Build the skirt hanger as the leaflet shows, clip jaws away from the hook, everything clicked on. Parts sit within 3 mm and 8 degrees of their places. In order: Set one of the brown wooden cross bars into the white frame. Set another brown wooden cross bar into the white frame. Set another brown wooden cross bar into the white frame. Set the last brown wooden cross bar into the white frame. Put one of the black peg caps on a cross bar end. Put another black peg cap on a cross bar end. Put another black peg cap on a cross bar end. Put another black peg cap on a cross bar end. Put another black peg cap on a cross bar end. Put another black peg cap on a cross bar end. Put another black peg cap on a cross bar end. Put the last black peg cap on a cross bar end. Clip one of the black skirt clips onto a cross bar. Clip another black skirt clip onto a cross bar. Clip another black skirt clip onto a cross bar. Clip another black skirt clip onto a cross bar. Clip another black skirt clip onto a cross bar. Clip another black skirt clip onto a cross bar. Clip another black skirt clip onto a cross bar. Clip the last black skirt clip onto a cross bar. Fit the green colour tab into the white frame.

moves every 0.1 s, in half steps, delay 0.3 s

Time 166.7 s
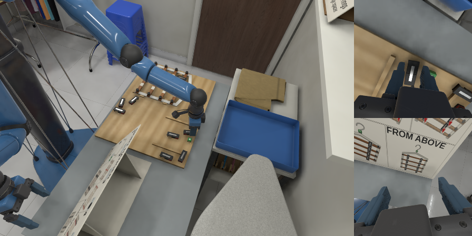C552 R411697305547587488507482402094e364689377 L539723407505600500498500400032e467647444

L499500502
hold
hold
hold
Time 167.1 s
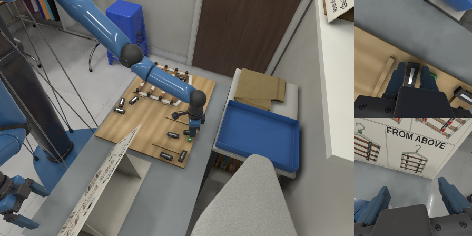C552 R411697305547587488507482402094e364689377 L539724407506600500498500400032e467647444

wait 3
R500498500 L500498500
R500488500e500488500 L500488500e503486499
R500472500e500472500 L500472500e502470501
R497460501500502500500e499460502 L498460499e502458501
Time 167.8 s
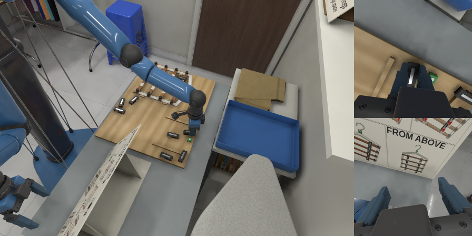C552 R411697305547587488507482402094e364689377 L539724407506600500498500400021e467647444

R497462501e499462502 L497462501e500460500
R500474500500500500500e500472500 L497472501e500472500
Le502490501
hold
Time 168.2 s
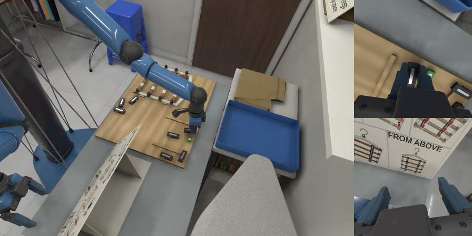C552 R411692305547588488507482402094e364683377 L539719407506600500498500400021e467642444

R500500500
hold
L500498500
L499498504
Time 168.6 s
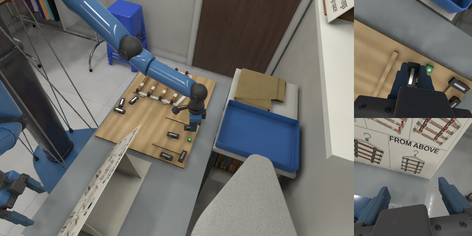C552 R411688305547588488507483402094e364680377 L539715407506600500498500400021e467638444

L494498515498502499500
L488500532499506497500
L480500554500510496500
L471498570498510495500
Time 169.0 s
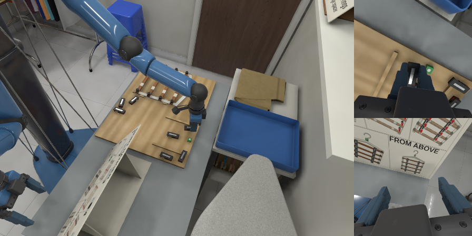C552 R411688305547588488507483402094e364680377 L539715408506600500498500400021e466639444

L466498585498512493500
L460496600499516491500
L457496610499516491500
L456498612499516491500
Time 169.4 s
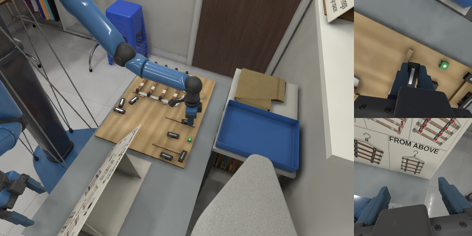C552 R411688305547588488507483402094e364680377 L534715420510600498491498400021e453658456

L456498612499516491500
L457498610499516491500
L460500600499516491500
L467504588501514492500
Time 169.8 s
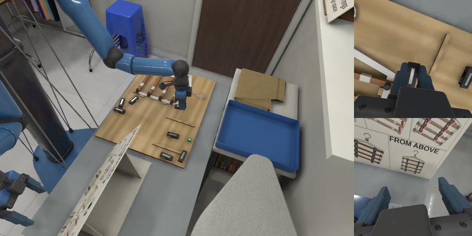C552 R411688305547588488507483402094e364680377 L526714441516599495480498402021e441669467

L478514560502508494500
L489522528501504498500
L496518509
L499508502
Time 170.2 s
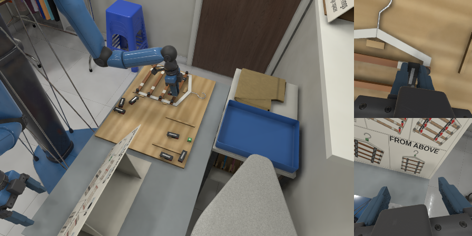C552 R411688305547587488507483402094e364680377 L517714463522597492468499405021e427675476

hold
hold
L503504499
L505510498501498498500
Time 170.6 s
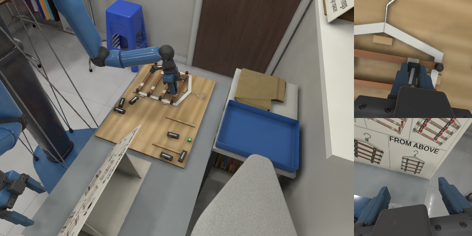C552 R411688305547588488507483402094e364680377 L515718467522597492467500406021e424676477

L507510498
L507508498
L508506496
L508506496501500503500
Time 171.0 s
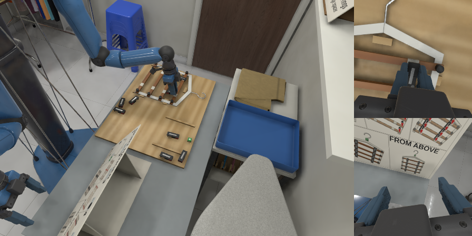C552 R411688305547588488507482402094e364680377 L516719466523597492467500405021e424676477

L505506498504500512500
L502506501507500522500
L499508502509500522500
L496510500507500520500
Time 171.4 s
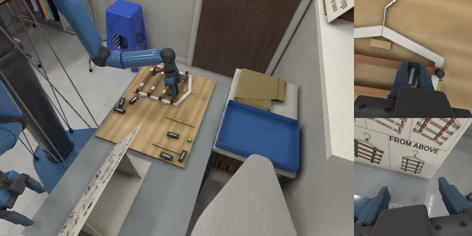C552 R411688305547587488507482402094e364680377 L518721466521598493468500405021e428675477

L496514500
L497522501
L497522501499500502500
hold
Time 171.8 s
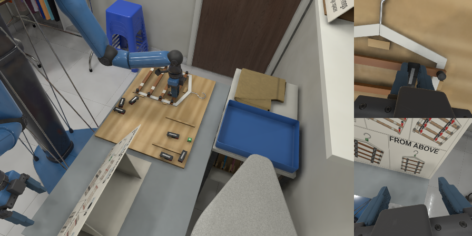C552 R411688305547588488507482402094e364680377 L518722466507600498467500405021e434672475

L496522500
hold
L496520500
L496510500
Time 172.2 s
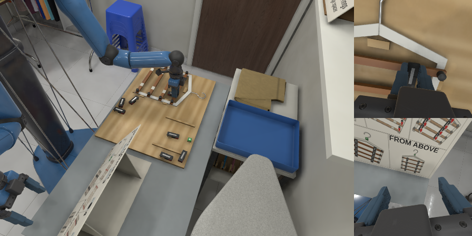C552 R410688305547587488507483402094e364680377 L518722466506600498467500405021e436672475

L496502500501500503511
L496500500
hold
hold
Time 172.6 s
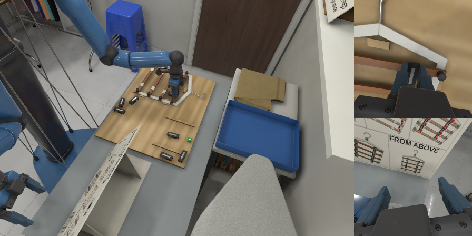C552 R411688305547588488507483402094e364680377 L518722466506600499467500405021e435672475

hold
hold
hold
hold
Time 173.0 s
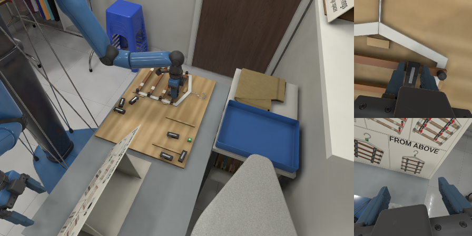C552 R411688305547587488507482402094e364680377 L517722466505600499467500405032e435672475

L501484498
L499470491
L499468470
L496474443499498502500
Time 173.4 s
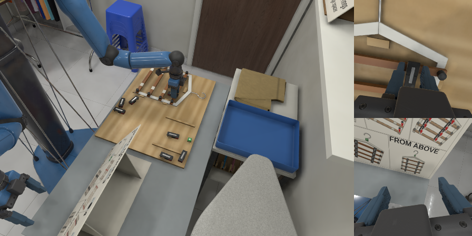C552 R411688305547588488507482402094e364680377 L517722466505600499467500405032e435672475

L494486412499496502500
L492498390501496503500
L492502379500496504500
L493504378499494504500
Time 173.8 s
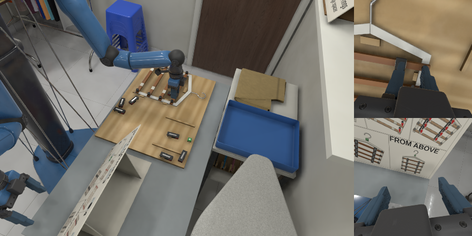C552 R411688305547588488507482402094e364680377 L517716457505600499469500405032e436671473

L493504378499494502500
L492502379499496502500
L491502388499496502500
L493502399499496502500
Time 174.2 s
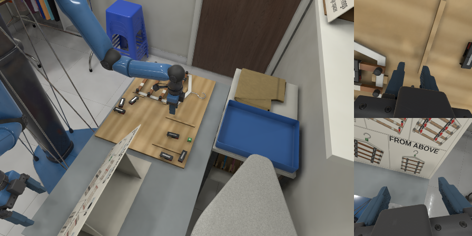C552 R411688305547588488507482402094e364680377 L515716430502600499472500404032e440668463

L496502426499498502500
L498500454
L498498482
L500498496
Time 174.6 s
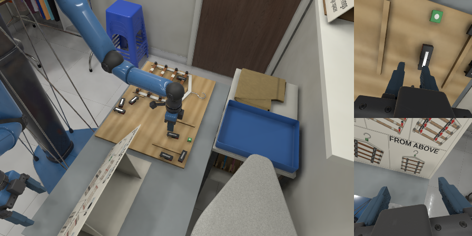C552 R411688305547588488507482402094e364680377 L513717407501600500475500403032e445662451

L499500502500498500500
hold
L500500500
L502502501
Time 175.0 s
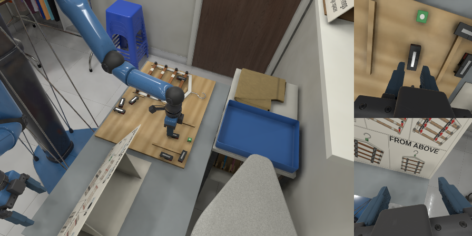C552 R411688305547588488507482402094e364680377 L513717403500600500475500403032e446660447

L500512500
L499524502
L499530502
L500528500
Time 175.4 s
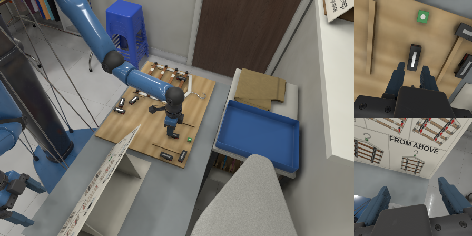C552 R411688305547588488507483402094e364680377 L513718403500600500476500403032e446659447

L500518500
hold
hold
L500498500500500500468
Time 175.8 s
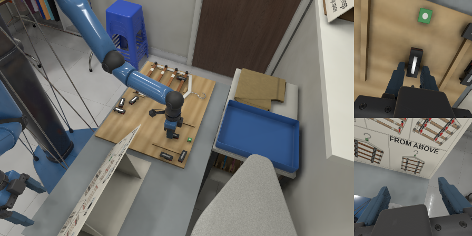C552 R411688305547588488507482402094e364680377 L513724403500600500476500403032e447659447

hold
hold
hold
hold
hold
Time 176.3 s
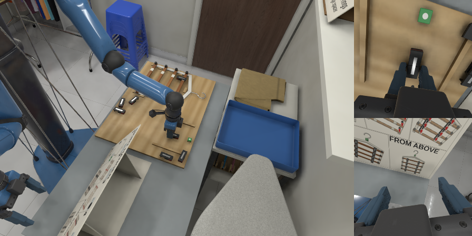C552 R411688305547588488507482402094e364680377 L513724403500600500476500403021e447659447

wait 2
L500484500
L499466502498498499500
L498454512498490499500
L499454525500480500500
L500468547500460500500
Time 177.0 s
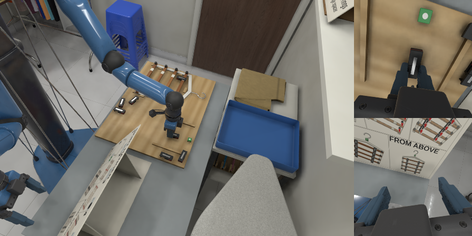C552 R411688305547588488507483402094e364680377 L513723403500600500476500403021e447659447

L498486568498442499500
L498498580497434497500
L499500583497430497500
L498502585497428497500
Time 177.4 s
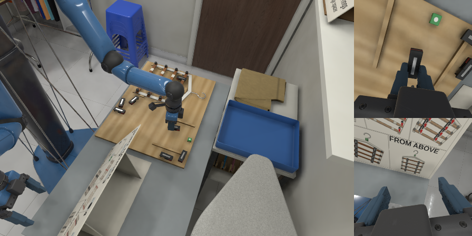C552 R411688305547588488507483402094e364680377 L513714408501600499493499400021e445662451

L496502584496428499500
L497500582496428499500
L499500583494430498500
L501500584494430498500
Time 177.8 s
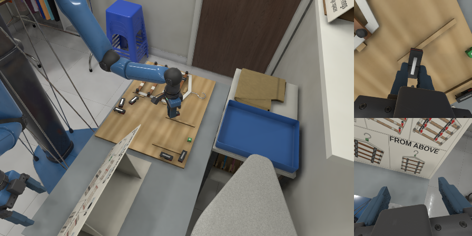C552 R411688305547588488507483402094e364680377 L513713427504600498544496410021e439669461

L501500584494428498500
L498500585494428498500
L496500584493428497500
L499498583492428499500
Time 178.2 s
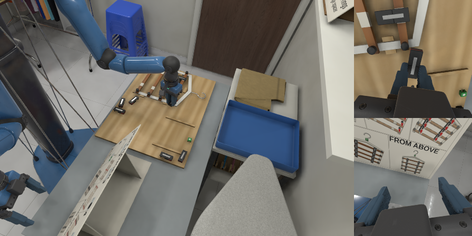C552 R411688305547588488507483402094e364680377 L512714445507600496584492447021e433672469

L499500583492430499500
L499500583492430499500
L499500583492430499500
L498500585489428500500
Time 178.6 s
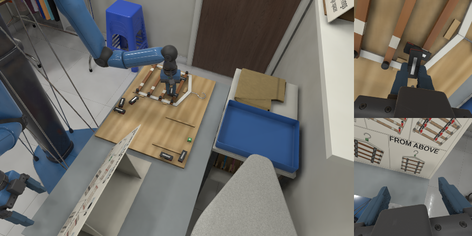C552 R411688305547587488507483402094e364680377 L512713464511599495599489500021e429675476

L498498585489428500500
L499498583489430500500
L500500581489432500500
L498504574489438500500
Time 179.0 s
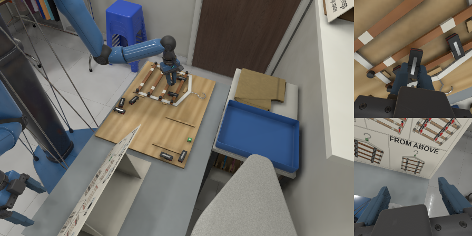C552 R411688305547588488507483402094e364680377 L512714482514599494585491553021e426676481

L498510561490448498500
L499518538494468500500
L500522517497486501500
L500514504
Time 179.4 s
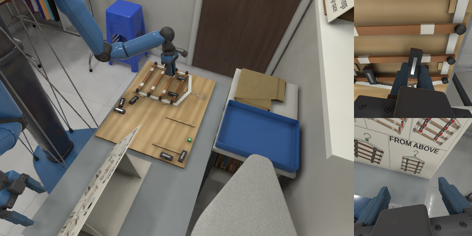C552 R411688305547587488507483402094e364680377 L511714500517598493548498588021e426675486

hold
L500500500503500499500
hold
L500498500500500500500
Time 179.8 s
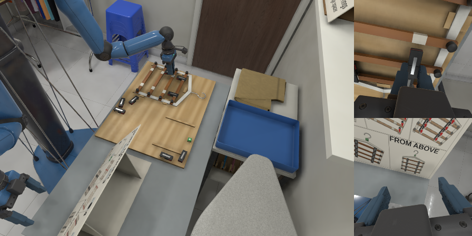C552 R411688305547588488507483402094e364680377 L511718505518598493533501594021e426675487

L500500500
L503504499
L504506500
L507506498
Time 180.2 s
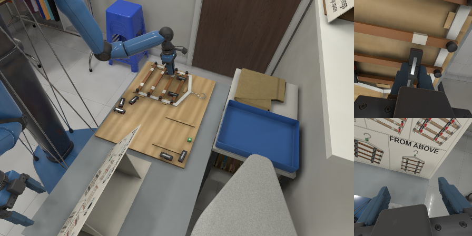C552 R411688305547588488507482402094e364680377 L511718505518598493533500594021e425675487

L508506496
L508506496
L508508496501500503500
L505508498504500512500
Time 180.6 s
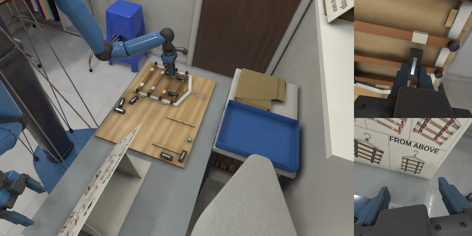C552 R411688305547588488507482402094e364680377 L513719505518598493533500594021e426675487

L503506499507500520500
L497508501509500522500
L496510500507500520500
L497514501504500512500
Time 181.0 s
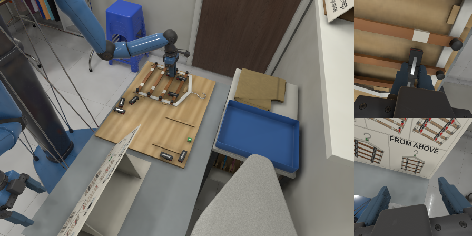C552 R410688305547587488507482402094e364680377 L514721504511599495533500594021e429674487

L497520501
L497522501
hold
hold
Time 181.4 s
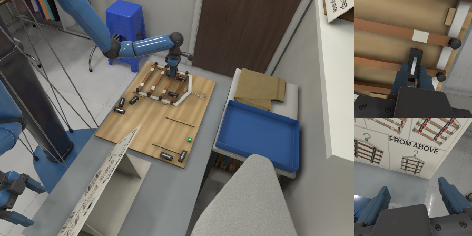C552 R410688305547587488507483402094e364680377 L514722504500600500533500594021e436671487

L497510501
L497502501499500502511
L497500501
hold
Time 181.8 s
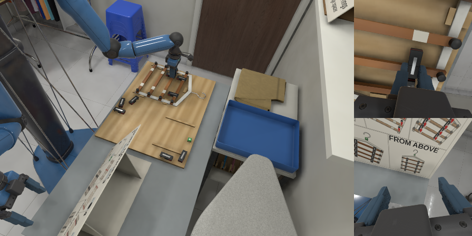C552 R410688305547587488507483402094e364680377 L514722504500600500533500594021e436671488

hold
hold
L500498500
hold
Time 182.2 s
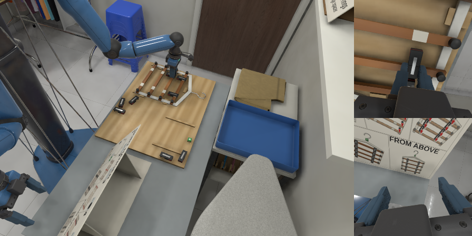C552 R411688305547588488507483402094e364680377 L513722505499600500533500594028e436672487

hold
hold
L499482497500502500500
L500466489500504500500
L504462465498512499500
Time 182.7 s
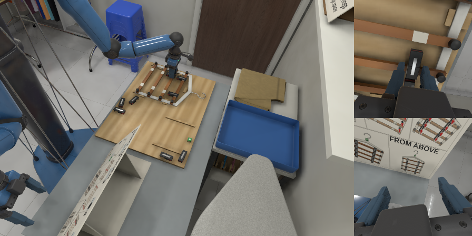C552 R411688305547588488507482402094e364680377 L513722505499600500533501594032e436671487

L509464437498524499500
L510470410499534497500
L513476392499540497500
L514480383498542499500
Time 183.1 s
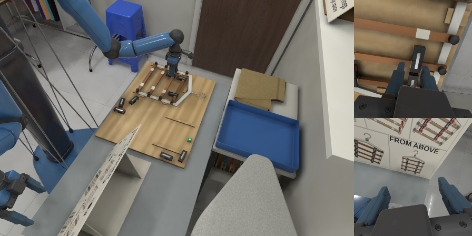C552 R411688305547587488507482402094e364680377 L514716501500600499537501593032e436671487

L514480383498544499500
L514482383498544499500
L514482383497542497500
L513482385497542497500
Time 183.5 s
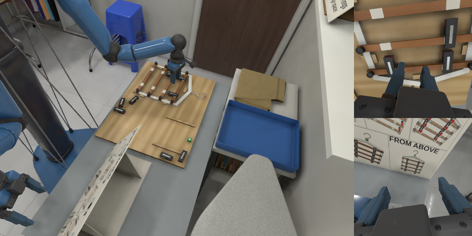C552 R411688305547588488507482402094e364680377 L516711479501600498562501578032e438671479

L511482385497544497500
L514480383497544497500
L514480383499542497500
L514480383499542497500
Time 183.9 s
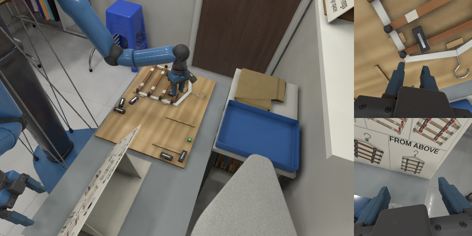C552 R411688305547588488507482402094e364680377 L520706450502600497587500550032e444667468

L514480383497542497500
L513480385497544497500
L513480385499544497500
L514480383500542496500
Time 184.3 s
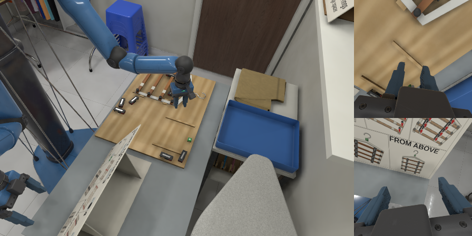C552 R411688305547588488507482402094e364680377 L523702424503600495598498519032e451660456

L514480383498542495500
L513480392498540495500
L513482402498536495500
L510486429499528497500
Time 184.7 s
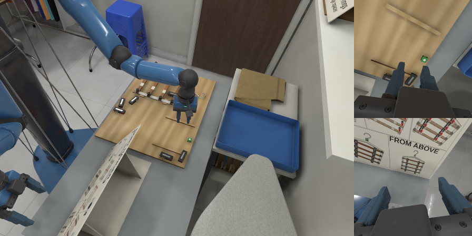C552 R411688305547588488507482402094e364680377 L526698398503600494599496486032e457647441

L505490457499516497500
L503496480499508497500
L502500494498502499500
hold
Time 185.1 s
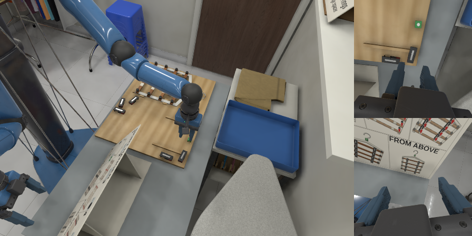C552 R411688305547588488507482402094e364680377 L528695380504600493593494463032e462635432

hold
L499500502
R500508500e501510498 L499508502e500512500
R500524500e501526498 L499522502e500524500
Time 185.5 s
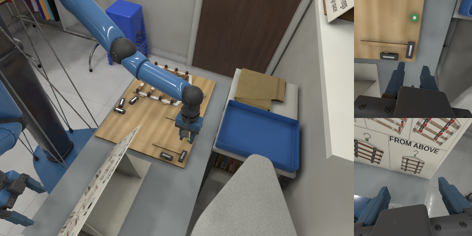C552 R411688305547588488507482402094e364680377 L528695377504600492591493460032e462632431

R499538502e500538500 L500538500e500536500
R500548500e499542504 L500548500e501540498
R500550500e498542506 L500550500e501538498
R500542500e499540502 L500542500e500538500
